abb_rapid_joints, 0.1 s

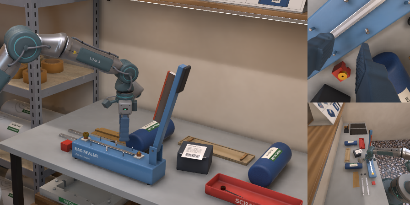R joints 47 32 83 0 66 19, 441 -447 119, 0 1 -100, 92 40 0, 38. Torso joints 19. Base. Camera -1102 -1032 854, 90 28 -34, 31 -95 4
MoveAbsJ [47.5,31.9,82.5,0.2,65.6,19.1], vmax, fine, tool0;
g_MoveTo 37.6;
Set_torso [19.0];
Set_base [0.0,0.0,0.0];

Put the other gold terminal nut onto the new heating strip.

MoveAbsJ [49.3,40.1,69.2,0.1,70.9,-6.3], vmax, fine, tool0;
